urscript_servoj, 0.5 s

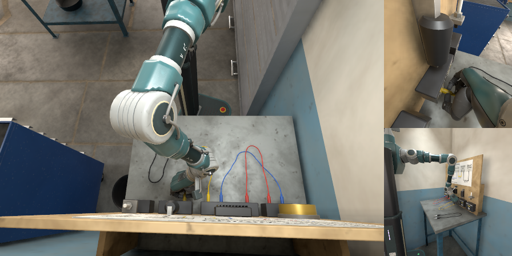R joints -26 91 -42 97 48 -55 -149, 150 -612 872, 29 -37 -88, -93 -32 -17, 2, tips 17 35 106, 18 58 109, 7 45 63, -11 43 56, -22 42 50. Torso joints 867. Base. Camera 232 -627 1705, -18 32 -93, 93 36 -5
servoj([-0.4605, 1.5945, -0.7359, 1.6999, 0.8388, -0.9627, -2.5948])
rq_move(251)
set_thumb([0.017, 0.035, 0.106])
set_index([0.018, 0.058, 0.109])
set_middle([0.007, 0.045, 0.063])
set_ring([-0.011, 0.043, 0.056])
set_little([-0.022, 0.042, 0.050])
set_torso([0.867])
set_base([0.000, 0.000, 0.0000])

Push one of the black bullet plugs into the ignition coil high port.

servoj([-0.4606, 1.5933, -0.7360, 1.6999, 0.8378, -0.9635, -2.5947])
rq_move(216)
set_thumb([0.017, 0.026, 0.107])
set_index([0.017, 0.068, 0.108])
set_middle([0.007, 0.044, 0.069])
set_ring([-0.010, 0.041, 0.063])
set_little([-0.021, 0.039, 0.055])
